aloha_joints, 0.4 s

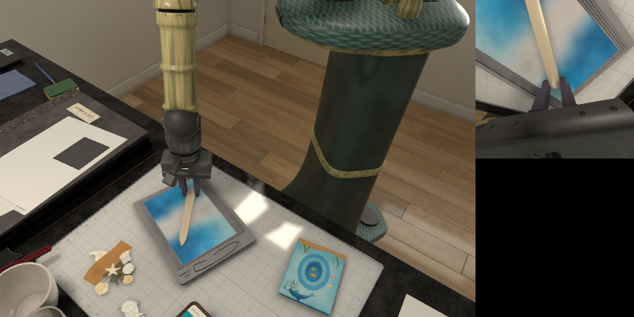R joints -27 78 15 90 -51 20 0, 455 305 925, 0 0 -100, 98 -18 0, 20. Torso joints 975. Camera 414 884 1619, -9 -70 -71, -99 13 1
[-0.472, 1.354, 0.269, 1.569, -0.887, 0.342, 0.001, 0.19, 0.975]

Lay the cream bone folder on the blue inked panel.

[-0.471, 1.355, 0.270, 1.567, -0.886, 0.343, -0.001, 0.33, 0.975]
